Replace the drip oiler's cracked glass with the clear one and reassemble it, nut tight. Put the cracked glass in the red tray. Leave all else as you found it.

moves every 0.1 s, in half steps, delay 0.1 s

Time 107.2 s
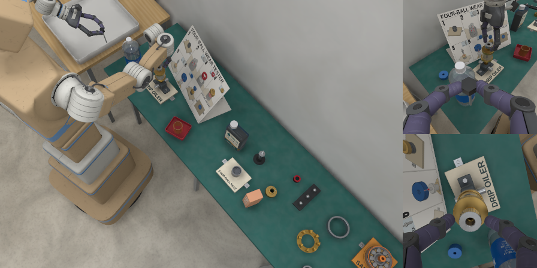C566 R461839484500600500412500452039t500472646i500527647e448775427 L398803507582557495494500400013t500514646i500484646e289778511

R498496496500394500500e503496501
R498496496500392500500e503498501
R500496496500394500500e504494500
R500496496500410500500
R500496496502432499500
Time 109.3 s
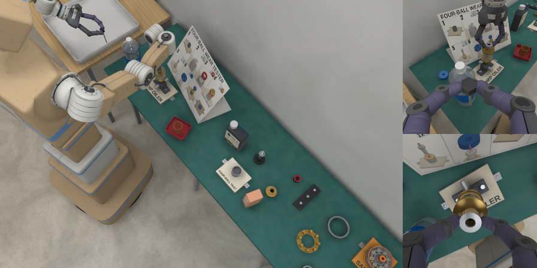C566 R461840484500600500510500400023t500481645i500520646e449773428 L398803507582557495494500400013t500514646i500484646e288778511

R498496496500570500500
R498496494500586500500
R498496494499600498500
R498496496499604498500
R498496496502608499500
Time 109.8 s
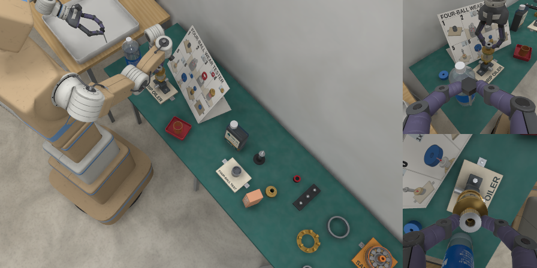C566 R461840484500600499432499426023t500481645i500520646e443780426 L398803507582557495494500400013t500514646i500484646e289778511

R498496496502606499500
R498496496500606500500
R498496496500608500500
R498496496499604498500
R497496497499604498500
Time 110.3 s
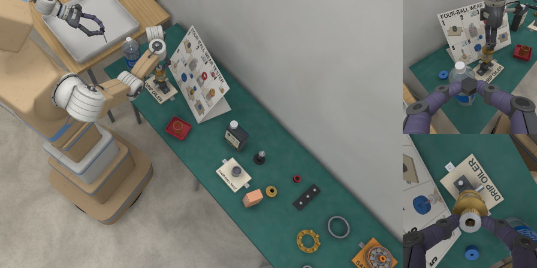C566 R461840484500600500402500518023t500481645i500520646e438785422 L398803507582557495494500400013t500514646i500484646e289778511

R497496497502608499500
R498496496502604499500
R498496496500606500500
R499496498500606500500
R499496498499606498500
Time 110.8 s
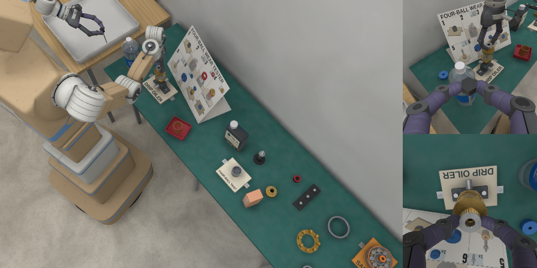C566 R461840484499600500465500594023t500480645i500520646e436788420 L398803507582557495494500400013t500514646i500484646e289778511

R499496498499604498500
R499496498500606500500
R499496498500608500500
R499496498499606498500
R499496498499606498500
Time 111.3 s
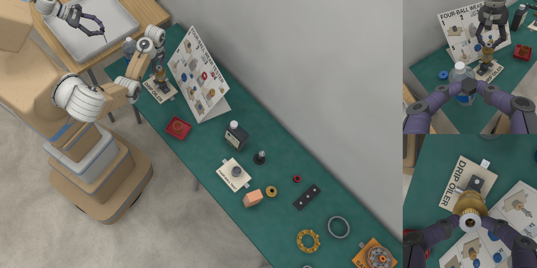C566 R461840484499600500560501580023t500481645i500520646e436787421 L398803507582557495494500400013t500514646i500484646e289778511

R499496498499606498500
R499496498500604500500
R499496498502606499500
R499494498499606498500
R498496496499608498500
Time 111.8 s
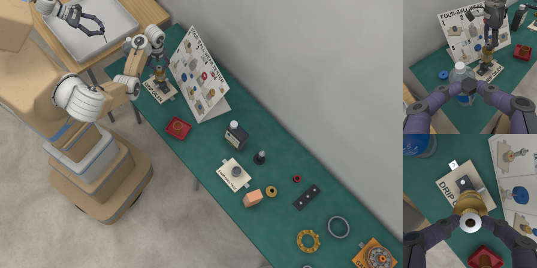C566 R461840484499600500600501491023t500481645i500520646e436785423 L398803507582557495494500400013t500514646i500484646e289778511

R499496498499606498500e494474528
R499494498500606500500
R498496496500604500500
R500496496499604498500
R498494496497606499500e493478520
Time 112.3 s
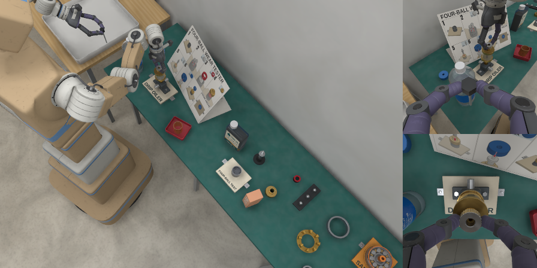C566 R461840484500600501544501410023t500481645i500520646e434779429 L398803507582557495494500400013t500514646i500484646e289778511

R498496496498606501500e498488510
R500496496500604500500e500494504
R498494496500608500500e499498503
R498496496499606498500e499496503
R498496496499602498500e500496504
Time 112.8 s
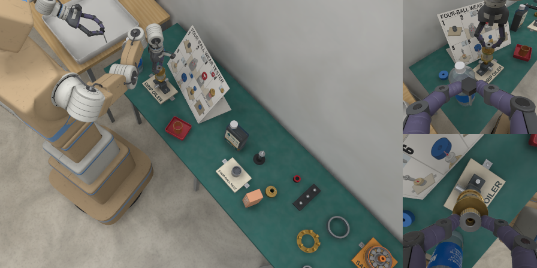C566 R461840484500600500448500415023t500481645i500520646e434779430 L398803507582557495494500400013t500514646i500484646e288778511

R498494496500590500500e500496504
R498494496500566500500e501496502
R498496496500536500500
R498496496500512500500
hold
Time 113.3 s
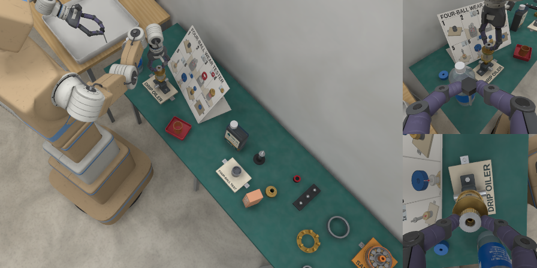C566 R461840484500600500412500453023t500480645i500520646e434779430 L398803507582557495494500400013t500514646i500484646e288778511

hold
Rt500511496i500484494
Rt500499500i500499500
Rt500498500i500502500
Rt500497500i500504500
Rt500495500i500507500
Rt500494500
Rt500497500
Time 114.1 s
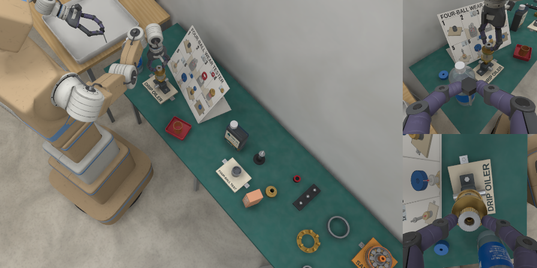C566 R461840484500600500412500453034t500474646i500525647e434778430 L398803507582557495494500400013t500514646i500484646e288778511

Ri500501500
R500496496500494500500
R500496496500484500500
R500496496500464500500e500500500
R500496496502440499500
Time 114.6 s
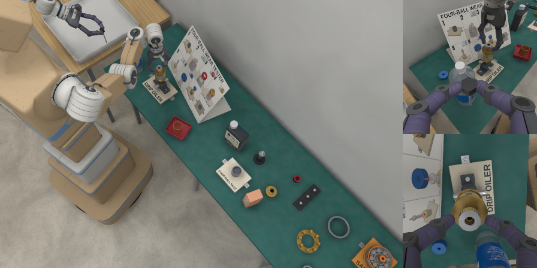C566 R461840484500600500417500445039t500472646i500527647e434779430 L398803507582557495494500400013t500514646i500484646e288778511

R500496496502418499500
R500498494500404500500
R500498494500398500500
R500496496500392500500
R501496497501392502500
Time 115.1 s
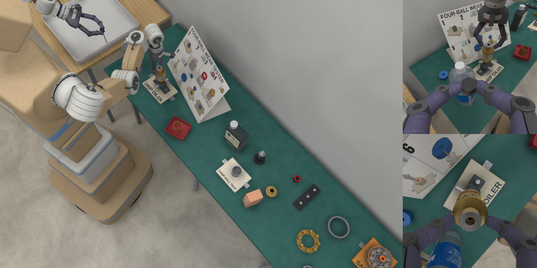C566 R461840484500600500486500401039t500472646i500527647e436784424 L398803507582557495494500400013t500514646i500484646e288778511

R498498496501390502500
R500496496503392501500
R500498496500394500500
R501498497500396500500 Lt500487494i500517493
R501498497501392502500
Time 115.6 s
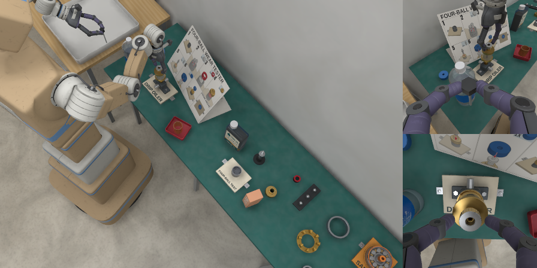C566 R461840484500600499578499438039t500472646i500527647e436787421 L398803507582557495494500400013t500514646i500484646e288778511

R500498496501392502500
R498496496500392500500
R498496496500392500500
R501498497501394502500
R501498497501394502500
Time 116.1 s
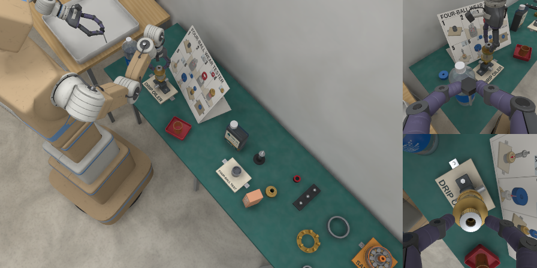C566 R461840484500600499593500536039t500472646i500527647e436787420 L398803507582557495494500400013t500514646i500484646e288778511

R501496497501394502500
R500496496500392500500
R498498496500392500500
R499498498500394500500
R501496497501394502500e518480516
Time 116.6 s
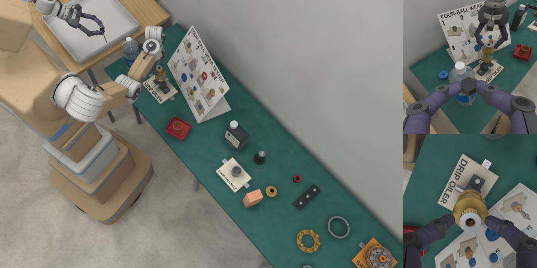C566 R461840484500600500518500598039t500472646i500527647e437786421 L398803507582557495494500400013t500514646i500484646e288778511

R501496497501394502500
R498498496500390500500
R498496496500394500500
R500496496498394501500
R500496496498392501500
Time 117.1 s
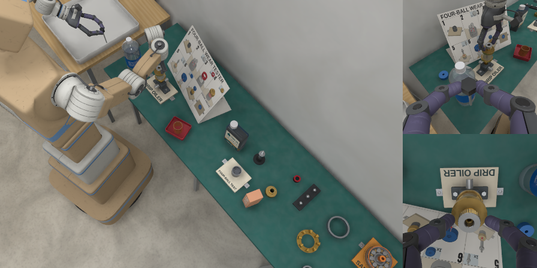C566 R461840484500600500425500566039t500472646i500527647e442781425 L398803507582557495494500400013t500514646i500484646e289778511

R500496496500392500500
R498496496500392500500
R500496496500392500500e525472509
R500496496501392502500e515484505
R500496496499394503500e503496503
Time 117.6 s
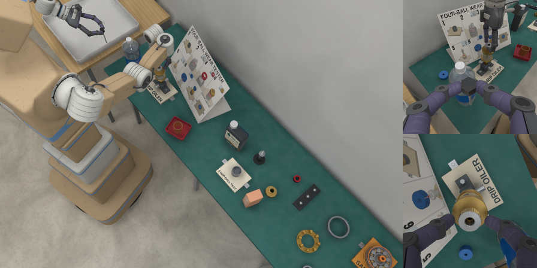C566 R461840484501600500402501479039t500472646i500527647e448775427 L398803507582557495494500400013t500514646i500484646e288778511

R498496496500392500500e501498502
R498496494500392500500e502498499
R500496494500394500500e502498499
R498496496500394500500e503496501
R498496496502402499500
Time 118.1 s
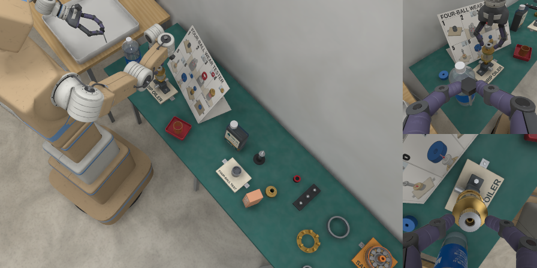C566 R461840484500600500476500403039t500472646i500527647e448774428 L398803507582557495494500400013t500514646i500484646e288778511

R498496496502416499500
R500498496500444500500
R500496496500476500500
hold
hold
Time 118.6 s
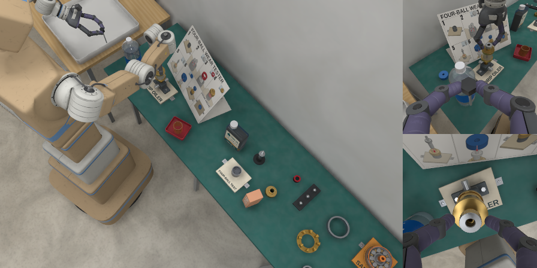C566 R461840484500600500529500404039t500472646i500527647e450771428 L398803507582557495494500400013t500514646i500484646e288778511

Rt500504500i500495500
hold
R498498494t500504500i500495500
Rt500504500i500495500
Rt500504500i500495500
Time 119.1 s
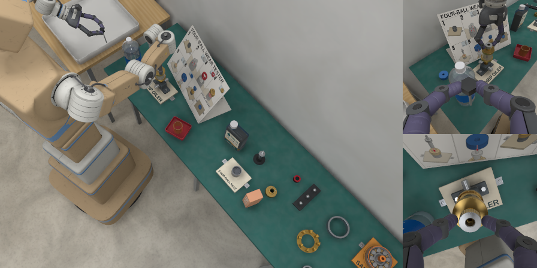C566 R461840484500600500528500404028t500477646i500522647e450772428 L398803507582557495494500400013t500514646i500484646e288778511

Rt500504500i500499500
Rt500504499i500493498
Rt500512495i500481492
Rt500519492i500470486
Rt500520491i500469485
Rt500520491i500469485
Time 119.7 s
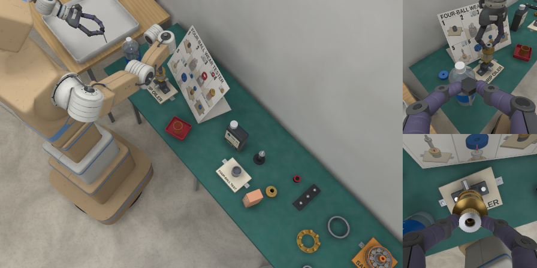C566 R461840484500600500528500404023t500480645i500519646e450772428 L398803507582557495494500400013t500514646i500484646e288778511

R498496496500508500500
R498496496500520500500
R498496496500544500500
R500496496500570500500e485518495
R498494496500590500500
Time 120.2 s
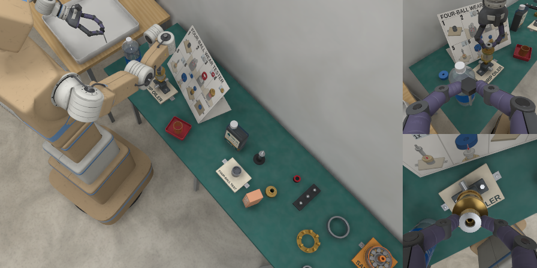C566 R461840484500600500496500400023t500480645i500520646e449774427 L398803507582557495494500400013t500514646i500484646e288778511

R498496496500604500500
R500496496502606499500
R498494496502606499500
R498496496500606500500
R498496496499608498500
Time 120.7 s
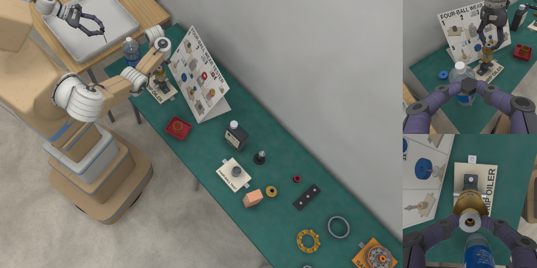C566 R461840484499600500413500451023t500480645i500519646e442781425 L398803507582557495494500400013t500514646i500484646e288778511

R498496496499606498500
R498496496500606500500
R498496496502606499500
R498496496501606497500
R498496496499606498500
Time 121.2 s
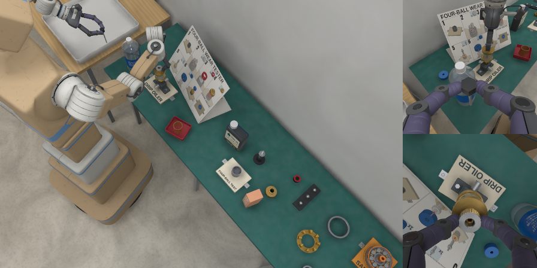C566 R461840484500600500413500549023t500480645i500519646e437786422 L398803507582557495494500400013t500514646i500484646e288778511

R498496496500608500500
R498496496500610500500
R498496496500608500500
R498496496499606498500
R498496496499606498500
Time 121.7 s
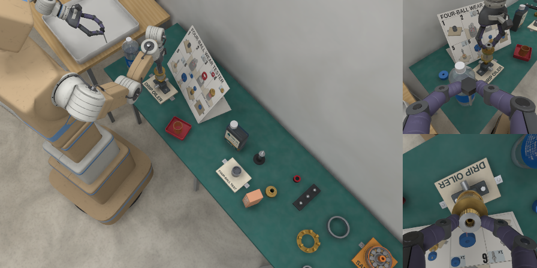C566 R461840484499600500498500600023t500480645i500519646e436788420 L398803507582557495494500400013t500514646i500484646e288778511

R498496496499606498500
R498496496499606498500
R498496496500608500500
R498496496500608500500
R498496496499608498500
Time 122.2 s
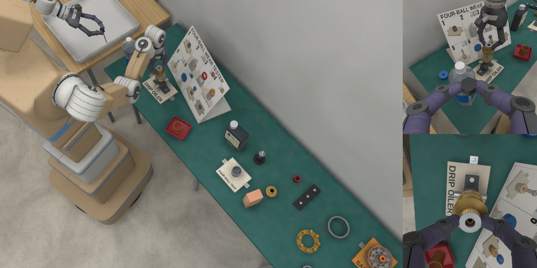C566 R461841484499600500585501553023t500480645i500520646e436787421 L398803507582557495494500400013t500514646i500484646e288778511

R498496496499606498500
R498496496499608498500
R499496498499608498500
R499496498500606500500
R498496496500608500500
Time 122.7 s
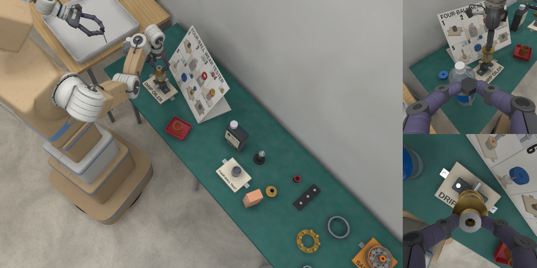C566 R461841484499600501589501455023t500480645i500519646e436784424 L398803507582557496494500400013t500514646i500484646e288778511

R499496498499608498500e490468534
R499496498497608499500
R498494496497608499500e494478522
R498494496499608498500e498490510
R500496496500608500500e500496504
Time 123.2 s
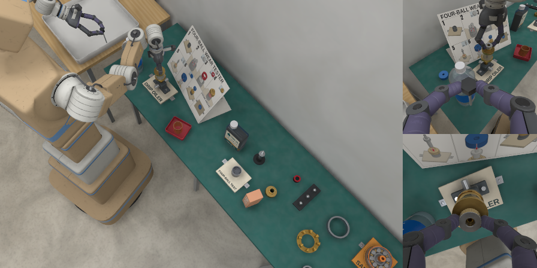C566 R461841484500600500507500400023t500480645i500519646e434779429 L398803507582557495494500400013t500514646i500484646e289778511

R500496496500606500500e500494504
R498494496499610498500e500494504
R498494496499604498500e499496503
R500496496500590500500e500496504
R500496496500570500500e502496504
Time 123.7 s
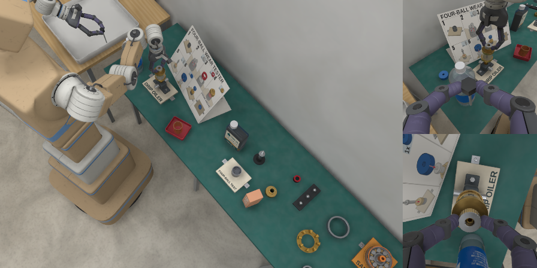C566 R461841484500600500422500438023t500480645i500519646e434779429 L398803507582557495494500400013t500514646i500484646e288778511

R498494496500538500500
R498494496500512500500
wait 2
Rt500511496i500484494
Rt500501500i500499500
Rt500498500i500502500
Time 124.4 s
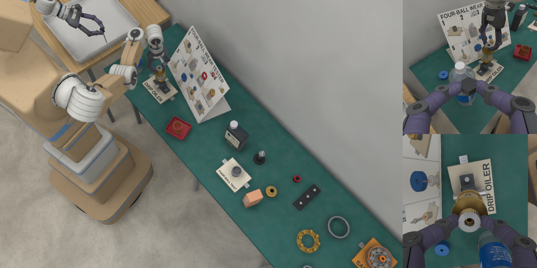C566 R461841484500600500411500454024t500478646i500519646e434779430 L398803507582557495494500400013t500514646i500484646e289778511

R500496496t500497500i500504500
Rt500495500i500507500
Rt500495500
Rt500497500
hold
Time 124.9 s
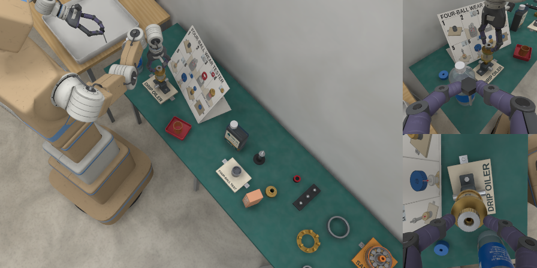C566 R461841484500600500412500453038t500472646i500526646e434779430 L398803507582557495494500400013t500514646i500484646e289778511

R500496496500494500500
R500496496500482500500
R500496496500464500500e500498500
R500496496500440500500
R500496496500420500500
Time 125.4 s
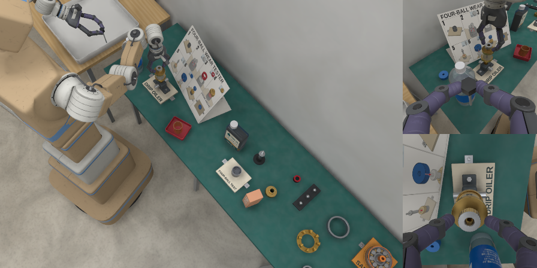C566 R461840484500600500428500430039t500472646i500527646e434780429 L398803507582557495494500400013t500514646i500484646e289778511

R500498496500404500500
R500498496502394499500
R500498496503392501500
R500496496501392502500
R500496496500390500500
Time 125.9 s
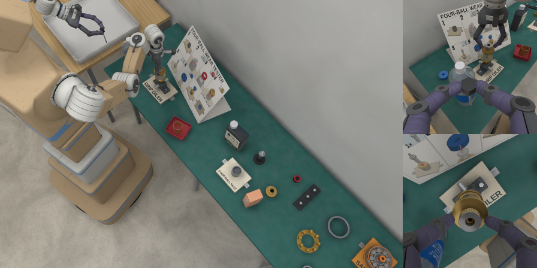C566 R461841484500600500518500402039t500472646i500527646e436785423 L398803507582557495494500400013t500514646i500484646e289778511

R500496496502392499500
R500498496501392502500
R501498497501392502500
R499498498500392500500
R500498496500394500500
